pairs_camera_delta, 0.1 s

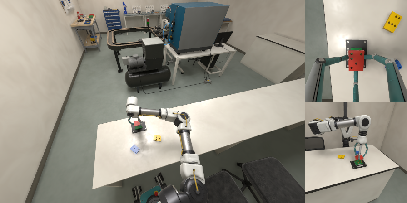R -143 200 949, 1 65 76, -24 74 -63, 54, tips 0 -33 199, 30 17 199, -30 16 199. Camera 944, 0 -65 -76

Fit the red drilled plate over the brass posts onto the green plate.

position x=+0 y=+4 z=+3 rotation rx=+0.7 ry=+0.6 rz=-0.1 grip=-15 thumb thumb_x=+0 thumb_y=+9 thumb_z=-2 index index_x=-11 index_y=-8 index_z=-3 middle middle_x=+10 middle_y=-6 middle_z=-2
